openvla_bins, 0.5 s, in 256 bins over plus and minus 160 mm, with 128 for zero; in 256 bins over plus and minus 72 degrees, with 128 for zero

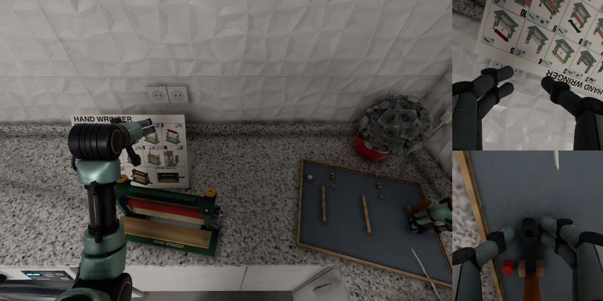R 678 267 722, 0 66 76, -96 -20 18, 32, tips 0 -25 145, 12 24 147, -12 24 147. L -263 -59 628, -8 -18 98, -94 34 -1, 34, tips 0 26 145, 12 -25 147, -12 -25 147. Base. Head 0 49. Camera 757, 0 -66 -75

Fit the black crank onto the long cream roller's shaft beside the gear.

128 131 131 128 128 128 45 128 135 128 128 121 127 128 121 127 128 128 128 128 128 128 69 128 128 128 128 128 128 128 128 128 128 128 128 128 128
